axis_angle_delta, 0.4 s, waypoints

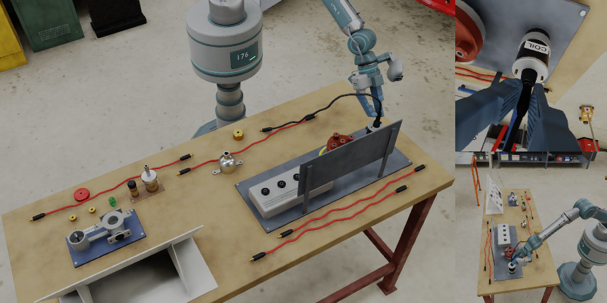R 842 83 147, 55 -6 -83, 12 99 1, 13. Base. Camera 1546 -911 1212, -59 33 -73, 54 84 -6

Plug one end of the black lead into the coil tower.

position: 0.1 0.0 -1.5; rotation: 0.15 0.99 -0.01 0.6; gripper: 0.0
